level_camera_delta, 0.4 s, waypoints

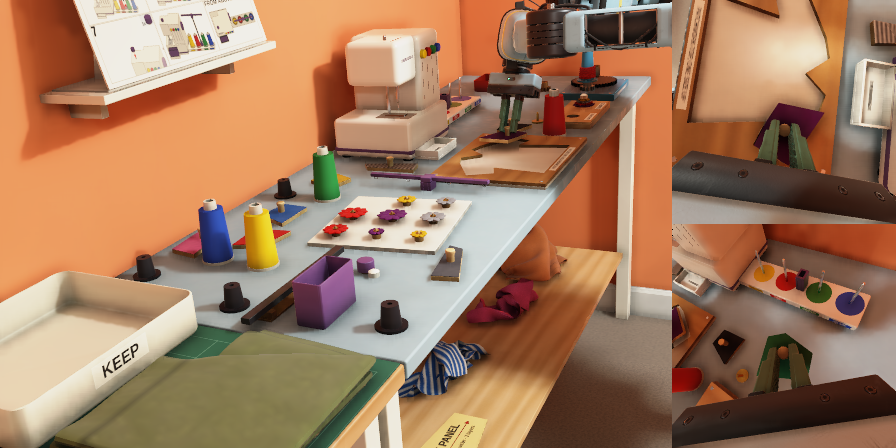R 433 427 2199, -62 77 -12, -19 0 98, 14. L 348 500 1876, -23 91 -33, -83 -1 55, 14. Base. Camera 551, -3 35 94, 100 10 0

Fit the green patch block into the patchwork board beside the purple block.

R500500500500500500486 L500508499500500500486 B500500500
